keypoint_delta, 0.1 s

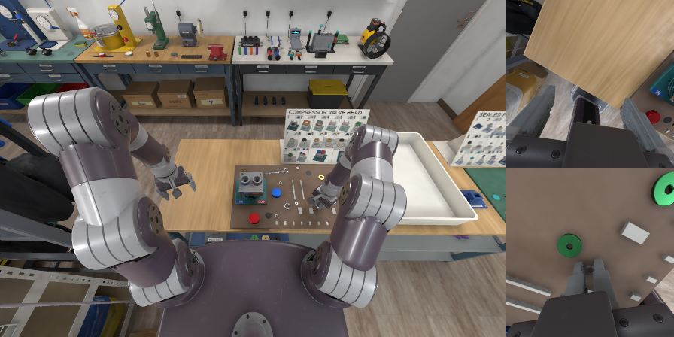R 318 831 364, 0 100 -1, 59 -1 -80, 14. L -281 640 338, 0 100 1, 93 0 37, 94. Base. Head 0 55. Camera 855, 0 82 57, 100 0 0

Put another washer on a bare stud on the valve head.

R484477502502499496498499504 L500500500501500500501500500 B500500500 E500500
